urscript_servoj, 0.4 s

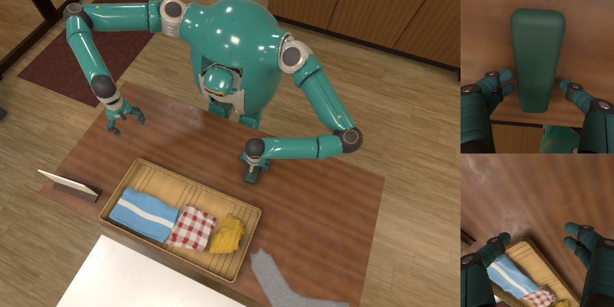R joints 87 79 -76 115 97 -82 -95, 410 -271 964, -1 0 -100, -87 49 1, 79, tips 0 -49 146, 12 48 147, -12 48 146. L joints 56 67 -63 125 -99 86 -16, 298 226 829, -20 -1 -98, 10 -100 -1, 66, tips 0 41 145, 12 -42 147, -12 -42 147. Torso joints 479. Base. Camera 766 326 1878, -40 -18 -90, -41 91 0
servoj([1.5211, 1.3811, -1.3249, 2.0157, 1.6868, -1.4314, -1.6613]) # right
rq_move(95) # right
set_thumb([0.000, -0.049, 0.146]) # right
set_index([0.012, 0.048, 0.147]) # right
set_middle([-0.012, 0.048, 0.146]) # right
servoj([0.9839, 1.1684, -1.0979, 2.1784, -1.7227, 1.5073, -0.2783]) # left
rq_move(122) # left
set_thumb([0.000, 0.041, 0.145]) # left
set_index([0.012, -0.042, 0.147]) # left
set_middle([-0.012, -0.042, 0.147]) # left
set_torso([0.479])
set_base([0.000, 0.000, 0.0000])

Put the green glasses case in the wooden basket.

rq_move(94) # right
servoj([0.9707, 1.1588, -1.1077, 2.1674, -1.7444, 1.4961, -0.2830]) # left
rq_move(117) # left
set_thumb([0.000, 0.043, 0.145]) # left
set_index([0.012, -0.043, 0.146]) # left
set_middle([-0.012, -0.043, 0.147]) # left
